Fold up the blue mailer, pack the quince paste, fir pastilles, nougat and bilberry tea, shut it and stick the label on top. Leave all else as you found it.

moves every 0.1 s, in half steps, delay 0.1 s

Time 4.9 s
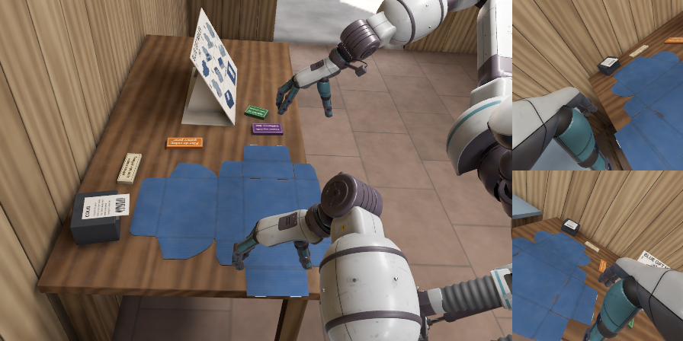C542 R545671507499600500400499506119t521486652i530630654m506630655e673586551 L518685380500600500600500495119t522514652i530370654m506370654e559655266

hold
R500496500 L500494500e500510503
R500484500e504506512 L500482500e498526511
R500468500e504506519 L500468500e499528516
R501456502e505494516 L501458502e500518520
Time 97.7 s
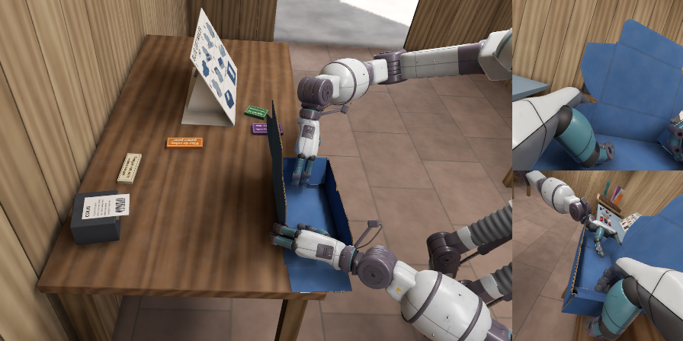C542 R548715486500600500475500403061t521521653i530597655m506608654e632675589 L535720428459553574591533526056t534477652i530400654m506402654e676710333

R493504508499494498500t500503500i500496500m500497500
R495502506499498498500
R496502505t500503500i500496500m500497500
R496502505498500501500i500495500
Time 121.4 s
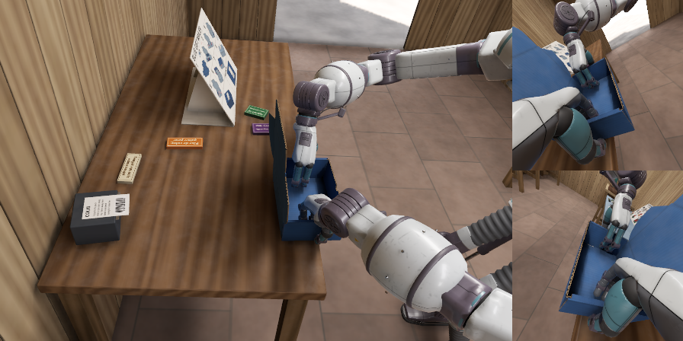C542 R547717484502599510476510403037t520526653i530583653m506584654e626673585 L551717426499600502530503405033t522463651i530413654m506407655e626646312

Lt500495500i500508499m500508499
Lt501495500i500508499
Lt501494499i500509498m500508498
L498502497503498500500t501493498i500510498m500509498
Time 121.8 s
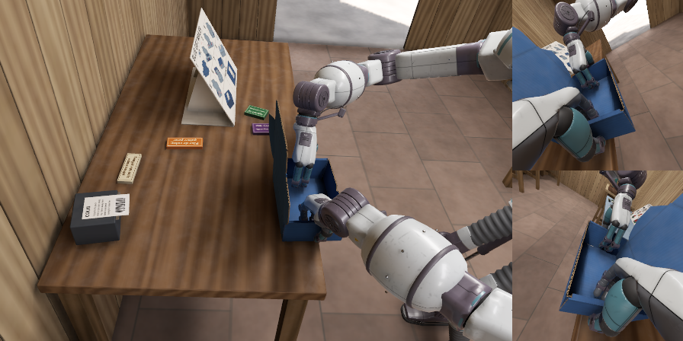C542 R547717484502599510476510403037t520527653i530584653m506584654e626673585 L551717426499600502530503405026t522459651i530416654m506410655e626646312

Rt501506499 L499502496508498501500t501492498i500511498m500510498
Rt501505499i500502501 L500500493516500501500t501491498i500511498
L498500491518500501500t501489497i500512497m500510497
L497500492518500501500t501487496i499512497m500510497
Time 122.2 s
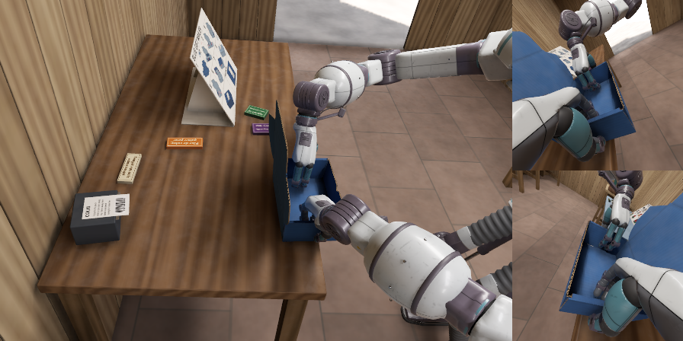C542 R547717484502599510476510403037t520527653i530584653m506584654e626673585 L551717426498599510530510405023t522458651i530418654m506412655e629648311

Rt501507499i500501501 L497500492518500501500t501487496i499513496m500511497
Rt501508499i500500501 L497500492518498501500t501486496i499514496m500511497e522510489
Lt502485495
L496500498502498499500t502484495i500514496m500511497
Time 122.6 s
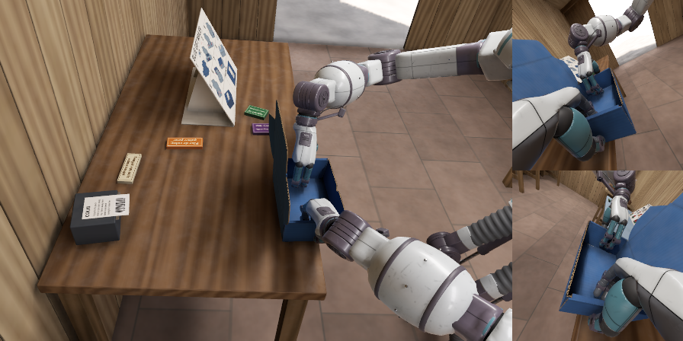C542 R547717484502599510476510403036t520527653i530584653m506584654e626673585 L551717425498597522530522407020t522457651i530420654m506414655e634651308

Rt501507499i500501501m500501500 L497500502489500498500t502483495i500514496m500511497
Rt501506499i500502501 L496502505477500500500t502482494i500514496
Rt501505499m500502500 L496504505472498499500t502480493i499515495m501511496
Ri500503501 L496506505469498498500t502478492
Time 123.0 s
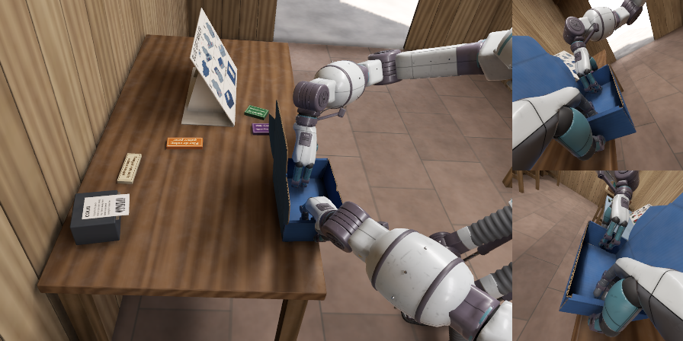C542 R547717484503599510476510403037t520527653i530584653m506585654e626673585 L551716425498599512530512405017t522457651i530423654m505416655e631649309

R500520503i500502501 L498508504468500497500
Rt501507499i500501501 L497510502472500496500t503475490i500514495m500510497
Rt502509499i500499501m500499500 L497510500483498498500
Rt502511498i500498500 Lt503472489i500514496
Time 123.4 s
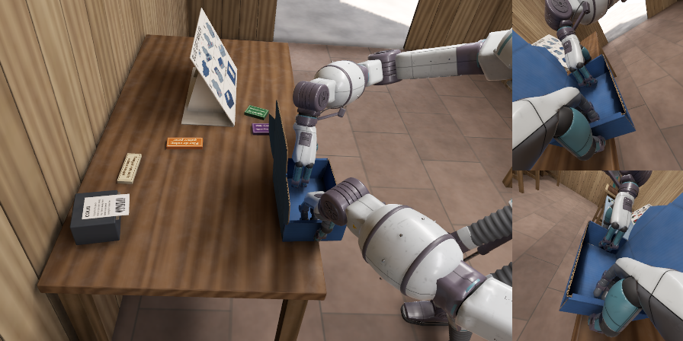C542 R547717484503600510476510403037t520528653i530584653m506586654e626673585 L551716426499600493530493405017t522459652i529425652m506418653e623644314

hold
Rt502509498i500499500 Lt503471488m500509498
Rt501507499i500500501
Lt503471487i500513496
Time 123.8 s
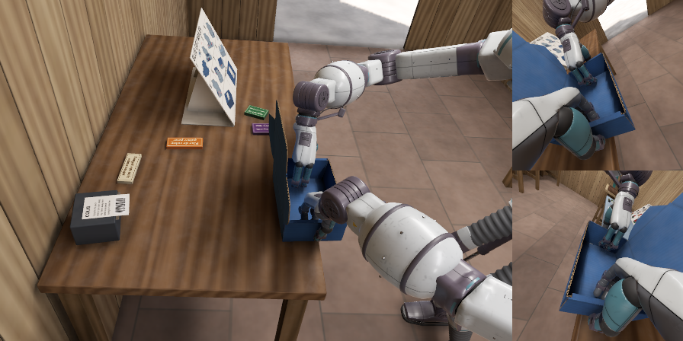C542 R547717484503599510476510403036t520528653i530584653m506585654e626673585 L551716426499600491531492405012t522456652i530427652m506420653e622644315

Lt503470487i500514496m500509498
hold
Ri500501501 Li499512496m501509497
Rt501507499i500502501m500501500 Li499513495m501510496
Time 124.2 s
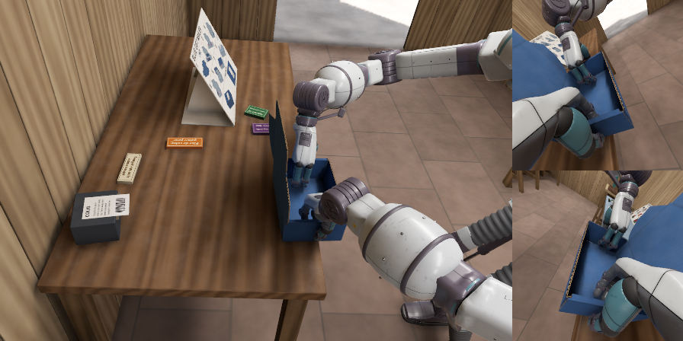C542 R547717484503599510476510403037t520527653i530583653m506585654e625673585 L551717425499600491531492405006t522452650i530430652m506423653e623644314

Rt501506499 L497504502507500500500t503473488
Ri500502501 L497502500520500500500m500509497e522506483
L498502497528500501500
Rt501507499i500501501 L498500497531500502500
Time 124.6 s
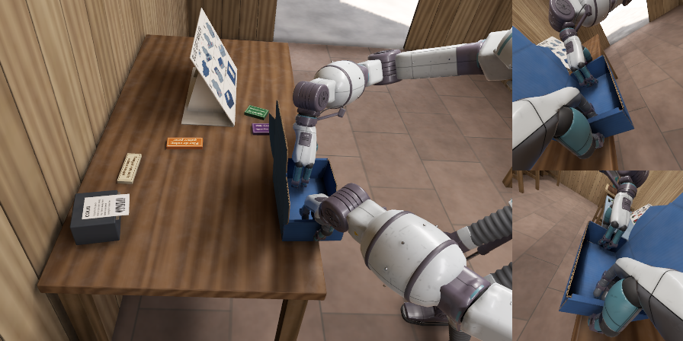C542 R547717484503599510476510403037t520527653i530583653m506585654e625673585 L551717425499600500531500405005t522452651i529430652m506424653e625644313

Rt501508499 L497498500528500501500
L497498500526500501500
L497498500524500502500m501510496
L497496500524498502500
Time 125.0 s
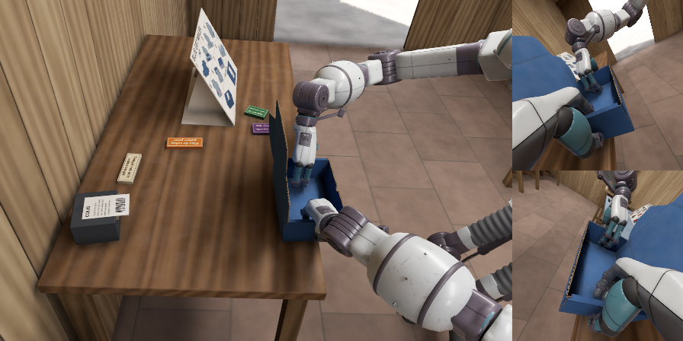C542 R547717484503599510476510403037t520527653i530583653m506585654e626673585 L551717424498598519530518406005t521451650i529429653m506423654e632649309

L497496502518498501500
L495496504t504475489m500511494
L496496505
Rt501507499i500502501
